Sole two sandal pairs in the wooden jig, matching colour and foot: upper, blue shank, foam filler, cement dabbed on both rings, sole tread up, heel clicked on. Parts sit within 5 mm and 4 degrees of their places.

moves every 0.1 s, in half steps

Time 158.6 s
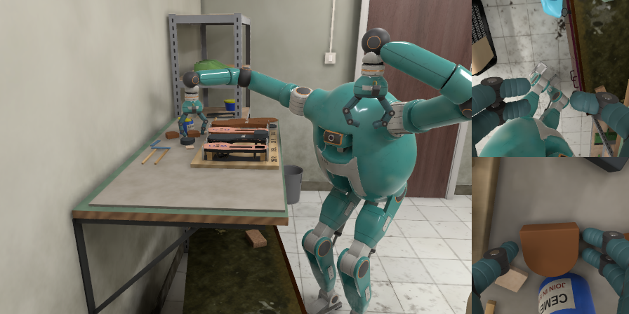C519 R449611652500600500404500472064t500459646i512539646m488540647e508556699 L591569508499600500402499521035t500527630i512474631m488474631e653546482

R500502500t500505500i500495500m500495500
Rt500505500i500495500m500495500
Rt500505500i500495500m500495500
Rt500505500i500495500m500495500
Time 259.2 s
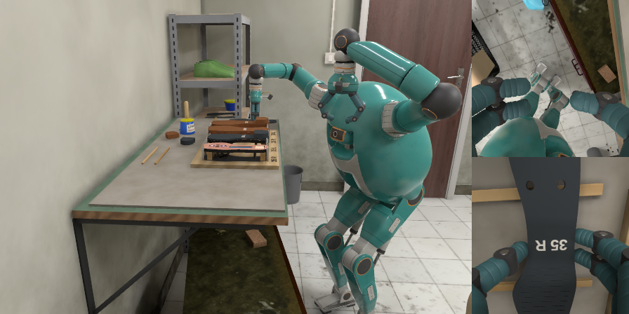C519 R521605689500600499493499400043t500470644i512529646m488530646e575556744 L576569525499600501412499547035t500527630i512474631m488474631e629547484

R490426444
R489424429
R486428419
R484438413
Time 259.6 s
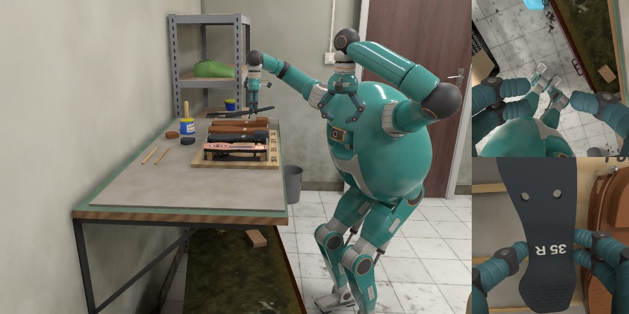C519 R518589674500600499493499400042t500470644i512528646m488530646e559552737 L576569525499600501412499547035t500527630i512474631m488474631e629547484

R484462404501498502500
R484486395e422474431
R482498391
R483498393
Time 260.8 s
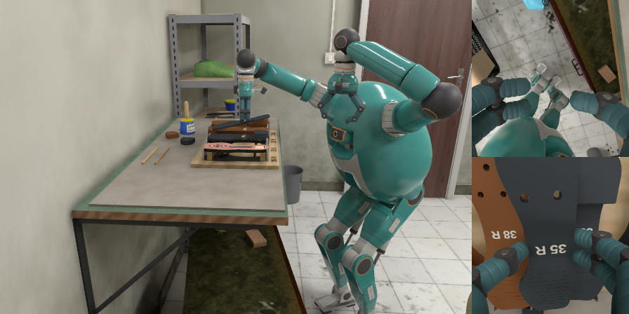C519 R507587603499600499495499400042t500470644i512528646m488530646e522543679 L576569525499600501412499547035t500527630i512474631m488474631e629547484

R482500391
R482502391499498503500e504496391
R481506394e512496389
R482510396
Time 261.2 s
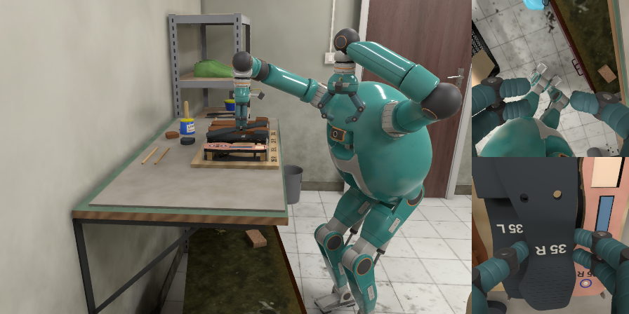C519 R503588580499600499496499400042t500470644i512528646m488530646e522543655 L576569525499600501412499547035t500527630i512474631m488474631e629547484

R485518406
R487526423
R491528450
R494524476498498501500
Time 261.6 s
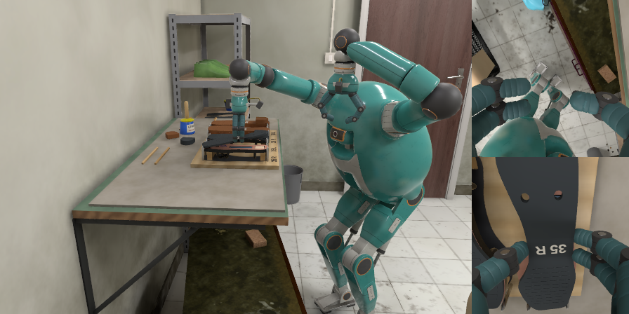C519 R501593565499600499496499400042t500470644i512529646m488529646e526547636 L576569525499600501412499547035t500527630i512474631m488474631e629547484

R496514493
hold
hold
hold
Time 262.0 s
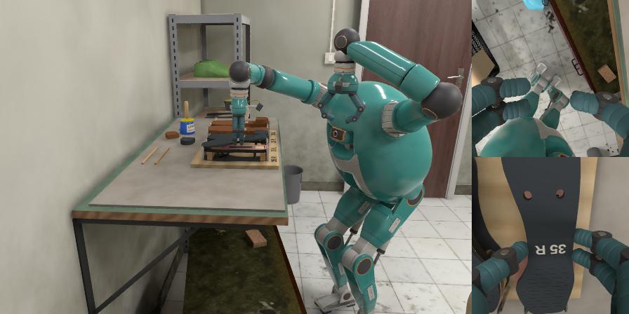C519 R501594565499600499496499400042t500470645i512529646m488529646e526548635 L576569525499600501412499547035t500527630i512474631m488474631e629547484

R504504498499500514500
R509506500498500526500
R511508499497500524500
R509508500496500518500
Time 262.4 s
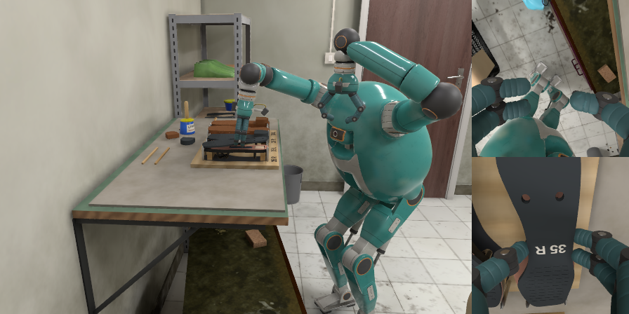C519 R502596565483599498495497400042t500470644i512529646m488529646e525547639 L576569525499600501412499547035t500527630i512474631m488474631e629547484

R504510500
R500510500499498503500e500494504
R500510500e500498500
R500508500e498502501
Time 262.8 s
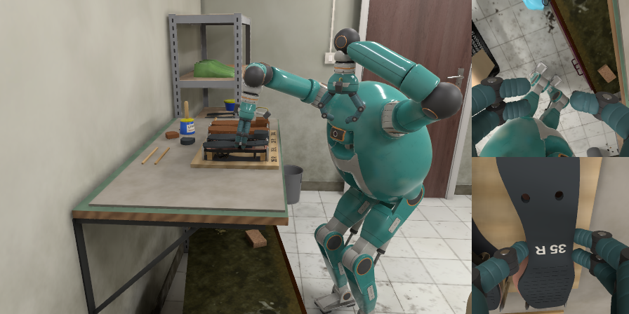C519 R503598565481598497495496400042t500470644i512529646m488529646e525546640 L576569525499600501412499547035t500527630i512474631m488474631e629546484

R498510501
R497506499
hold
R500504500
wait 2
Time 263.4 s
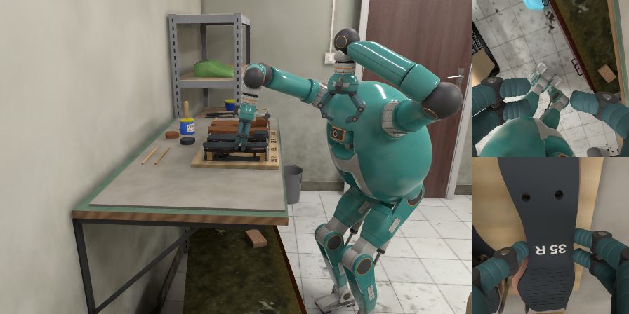C519 R503599565481598497495496400042t500470644i512529646m488529646e524546641 L576569525499600501412499547035t500527630i512474631m488474631e629546484

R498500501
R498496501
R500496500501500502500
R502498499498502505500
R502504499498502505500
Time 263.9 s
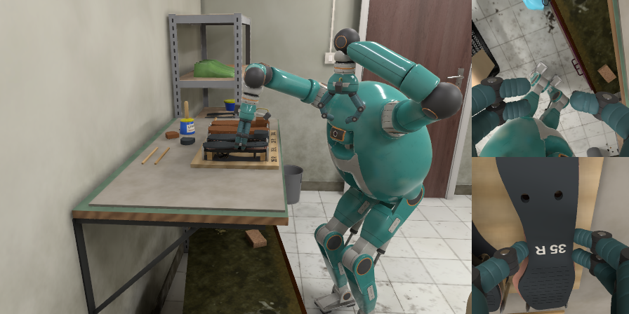C519 R503599565479598497494496400042t500470644i512528646m488529646e524546641 L576569525499600501412499547035t500527630i512474631m488474631e629546484

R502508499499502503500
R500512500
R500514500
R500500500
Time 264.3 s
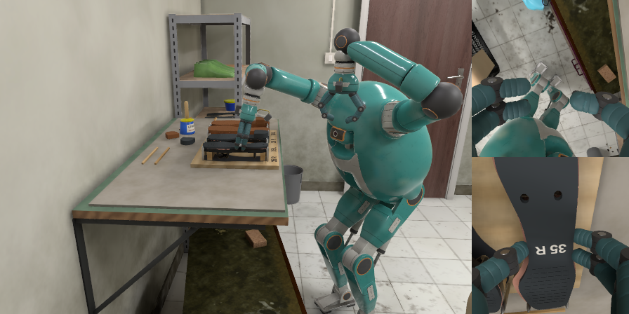C519 R503599565477597497494495400042t500470644i512528646m488529646e524546641 L577569525499600501412499547035t500527630i512474631m488474631e629546484

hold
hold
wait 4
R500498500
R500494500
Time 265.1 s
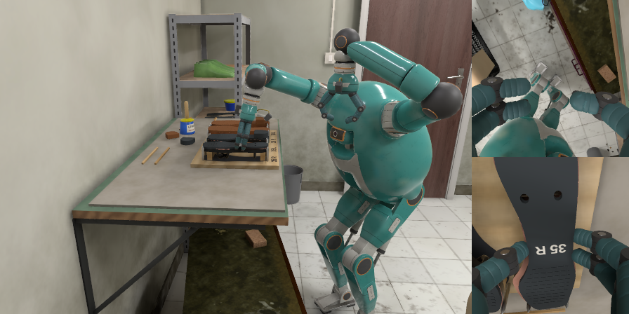C519 R503599565478597497494495400042t500470644i512528646m488529646e524546641 L576569525499600501412499547035t500527630i512474631m488474631e629546484

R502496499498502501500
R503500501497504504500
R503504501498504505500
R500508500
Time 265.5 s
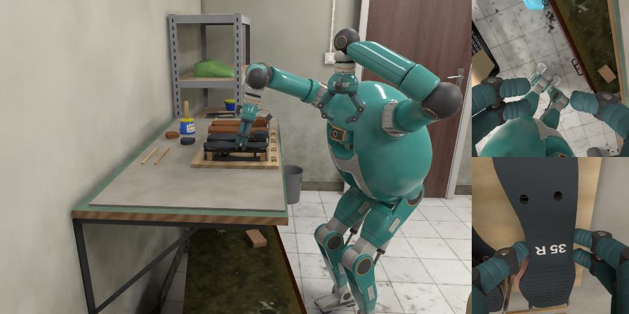C519 R503599565476597496492494401042t500470644i512528646m488529646e524546642 L576569525499600501412499547035t500527630i512474631m488474631e629546484

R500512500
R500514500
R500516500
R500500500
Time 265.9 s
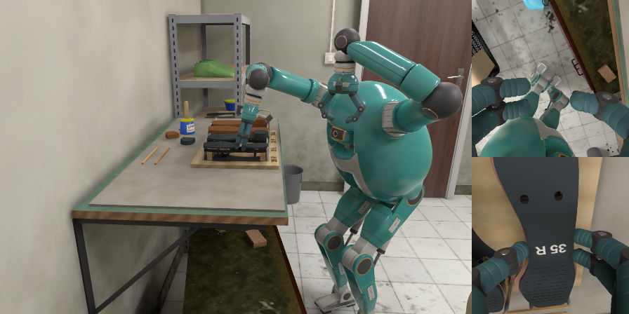C519 R503599565475597496491494401042t500470644i512529646m488529646e524546642 L577569525499600501412499547035t500527630i512474631m488474631e629546484

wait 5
Rt500517495i500487496m500486496
R498500501t500505499i500496499m500496499
Rt500499500i500501500m500501500
R499498498t500498500i500502500m500502500
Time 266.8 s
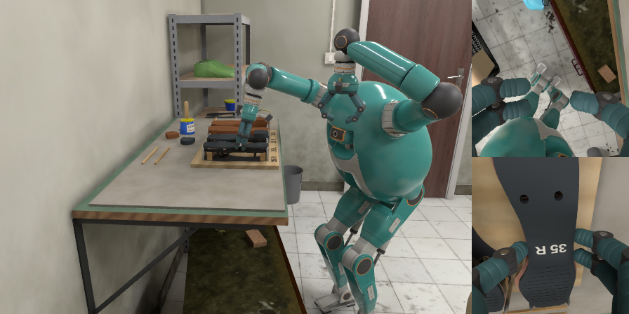C519 R503599565475597496491494401045t500469645i512530646m488531646e524546642 L576569525499600501412499547035t500527630i512474631m488474631e629546484

R499488498t500497500i500503500m500502500
R500476500499500498500t500497500i500504500m500503500
R500466500500500488500t500490500i500510500m500508500
R497464499504500477500t500492500i500508500
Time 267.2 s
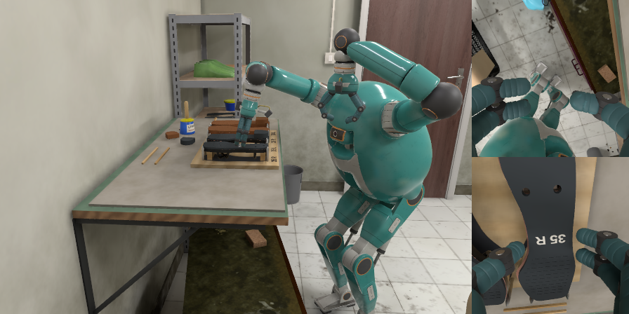C519 R503594565479598496491494401055t500464645i512535646m488535646e525545641 L576569525499600501412499547035t500527630i512474631m488474631e629546484

R497464499505500472500
R497466499504500473500t500498500
R499474498502500478500t500499501
R500486500501500486500
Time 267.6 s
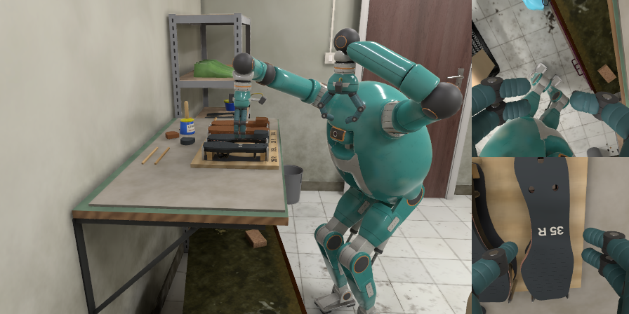C519 R503587565498600499491499400065t500458645i512540646m488540646e528545635 L576569525499600501412499547035t500527630i512474631m488474631e629546484

R500494500
hold
hold
B500498503
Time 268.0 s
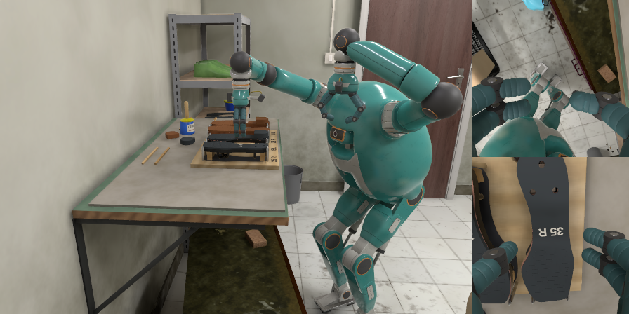C519 R503587565501600499491499400066t500458646i512541646m488540646e528545634 L576569525499600501412499547035t500527630i512474631m488474631e629546484

B501493511
B503485523
B505478535
B506472543
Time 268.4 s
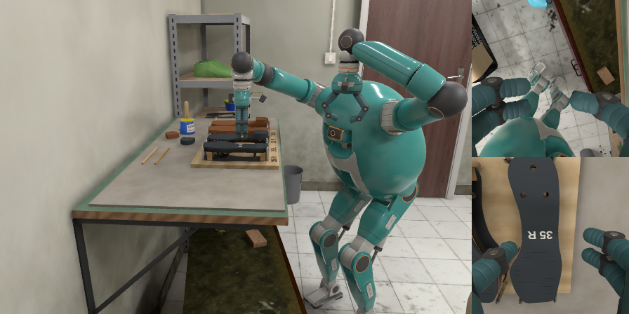C519 R504587560501600499499500400066t500458646i512541646m488540646e524545632 L580569527499600501408499539035t500527630i512474631m488474631e635546489

B506469548
B506468549
B506470547
B506474541
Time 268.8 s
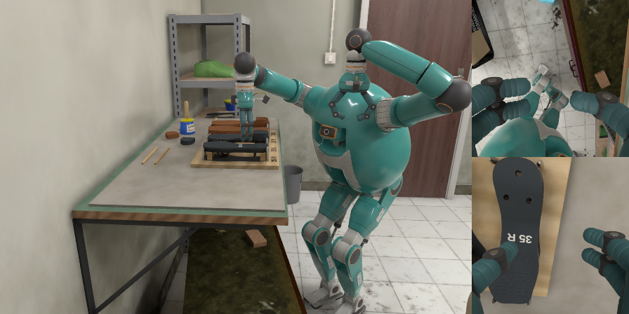C519 R507587553501600500513499401066t500458646i512541646m488540646e516545626 L587569531499600500403499526035t500527630i512474631m488474631e647546501

B504480532
B502487521
B501494510
hold
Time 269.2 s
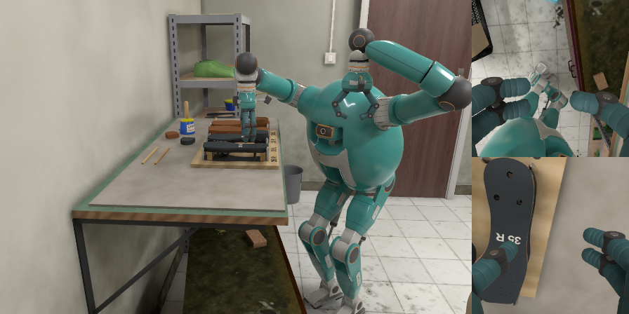C519 R508587550501600500519499402066t500458646i512541646m488540646e513545623 L589569533499600500402499520035t500527630i512474631m488474631e651546508

hold
hold
hold
hold
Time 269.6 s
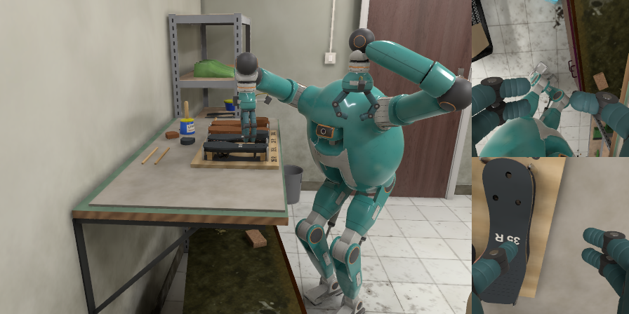C519 R508587550501600500518499402066t500458646i512541646m488540646e513545623 L589569532499600500402499521035t500527630i512474631m488474631e651546508

hold
hold
R495500507500506500500
R486502517500512500500
R474502532500522500500
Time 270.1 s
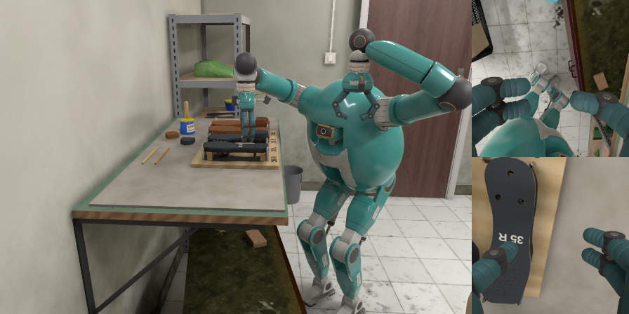C519 R507587552501600500514499401066t500458646i512541646m488540646e511545625 L589569532499600501402499521035t500527630i512474631m488474631e651546508

R463504545500534500500
R454504554500542500500
R451504561500546500500
R449504564500546500500e465494565
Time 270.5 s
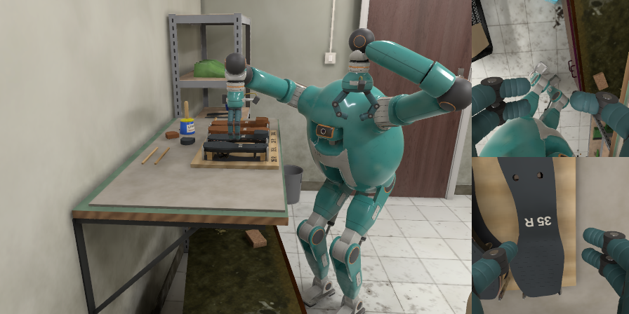C519 R497588563500600499484499401066t500458646i512541646m488540646e503545637 L589569532499600501402499521035t500527630i512474631m488474631e651546508

R449506564501546497500e471492564
R450504563501548497500e473500560
R449506562500548500500e477500558
R448504563500546500500e480500559
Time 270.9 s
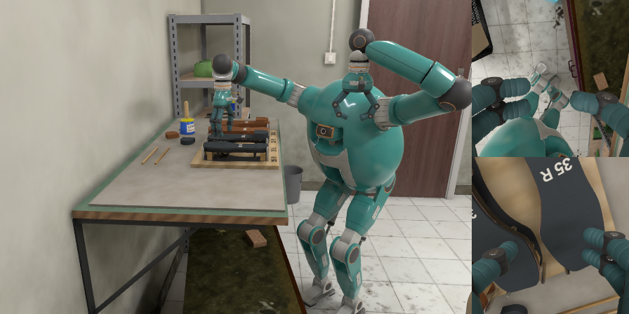C519 R486589577501600499451500413066t500458646i512541646m488540646e497545650 L589569532499600501402499521035t500527630i512474631m488474631e651546508

R449504564500546500500
R449504564502548499500
R449506564502548499500
R449504562500546500500
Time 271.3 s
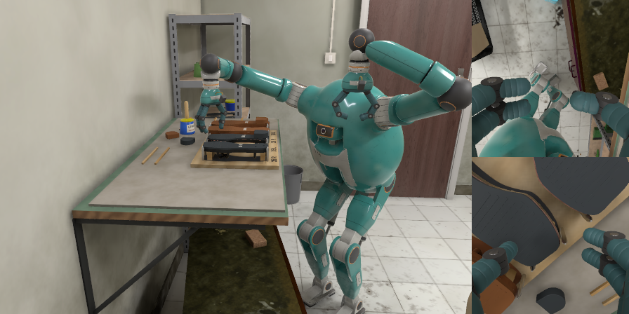C519 R475590591501600499423500436066t500458646i512541646m488540646e493546663 L589569532499600501402499521035t500527630i512474631m488474631e652546508

R449506562501546502500
R450508563501548502500e495500546
R450512563500548500500e497500545
R449518562500546500500e497504540
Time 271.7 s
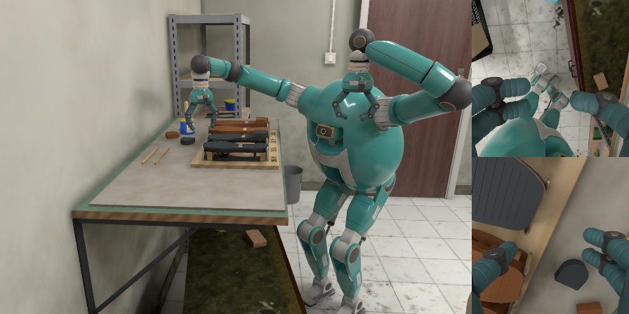C519 R464592605500600499405500467066t500458646i512541646m488540646e492546673 L589569532499600501402499521035t500527630i512474631m488474631e651547508

R449526562500544500500
R451532561500544500500
R453536560500544500500
R456534553500540500500
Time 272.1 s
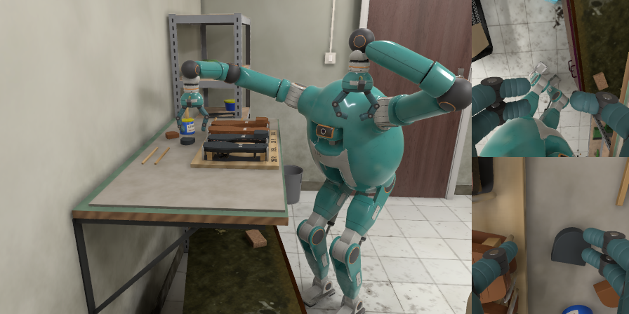C519 R453598618500600499400500501066t500458646i512541646m488540646e491550682 L589569532499600501402499521035t500527630i512474631m488474631e651547508

R463534545500534500500
R474526532500524500500
R485518519501514502500
R493508508501506502500
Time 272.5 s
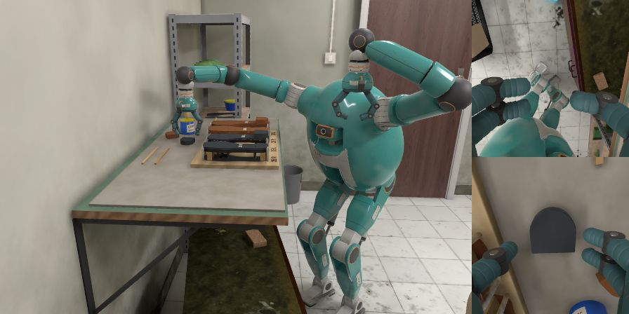C519 R447604625500600499402500520066t500458646i512541646m488540646e491552686 L589569532499600500402499521035t500527630i512474631m488474631e651547508

hold
hold
hold
R499514498501500497500
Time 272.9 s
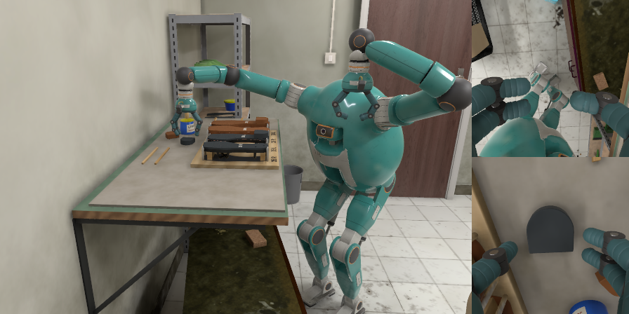C519 R446604626500600499402500521066t500458646i512541646m488540646e491552687 L589569532499600500402499521035t500527630i512474631m488474631e651547508

R498528496
R498534496
R501530497e500500500
R502516499e500498500
